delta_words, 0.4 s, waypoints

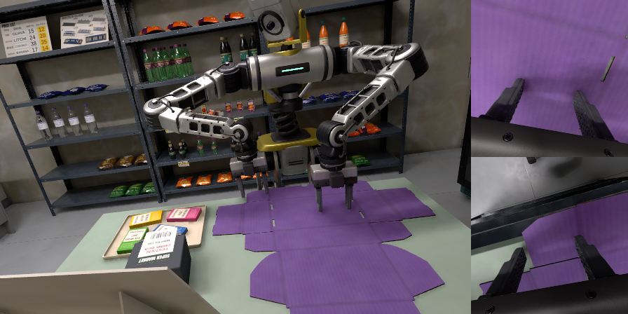R -2 435 812, 6 100 -1, 100 -7 -5, 66. L 213 443 685, 0 100 -1, 100 0 -6, 66. Base. Camera 457, -5 35 93, 99 15 0

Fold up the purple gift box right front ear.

R right 10 down 7 near 1 tipaway 0 L right 1 down 14 away 1 tipaway 0 B500500500
